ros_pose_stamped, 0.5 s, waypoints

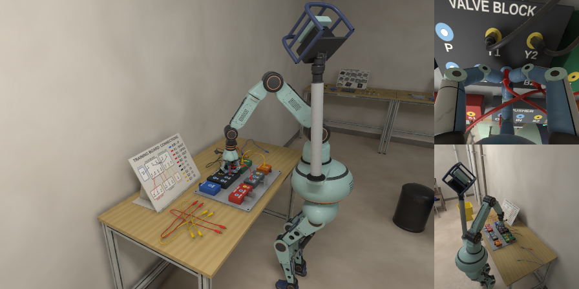R 384 243 881, 0 0 -100, -42 -91 0, 10, tips 0 -14 131, 12 6 131, -9 7 131. Base. Camera -302 1486 1661, 49 -78 -39, -85 -53 0
pose: {position: {x: 0.3837, y: 0.2428, z: 0.8812}, orientation: {x: -0.977, y: 0.213, z: 0.000, w: 0.001}}
gripper: {position: 0.0099}
thumb: {thumb_x: 0.0000, thumb_y: -0.0139, thumb_z: 0.1308}
index: {index_x: 0.0120, index_y: 0.0056, index_z: 0.1314}
middle: {middle_x: -0.0094, middle_y: 0.0070, middle_z: 0.1311}
base: {forward: 0.0000, left: 0.0000, turn_left: 0.000}

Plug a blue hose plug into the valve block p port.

pose: {position: {x: 0.3835, y: 0.2427, z: 0.8803}, orientation: {x: -0.977, y: 0.213, z: 0.000, w: 0.001}}
gripper: {position: 0.0487}
thumb: {thumb_x: 0.0000, thumb_y: -0.0327, thumb_z: 0.1337}
index: {index_x: 0.0287, index_y: 0.0166, index_z: 0.1328}
middle: {middle_x: -0.0277, middle_y: 0.0164, middle_z: 0.1331}
base: {forward: 0.0000, left: 0.0001, turn_left: 0.000}
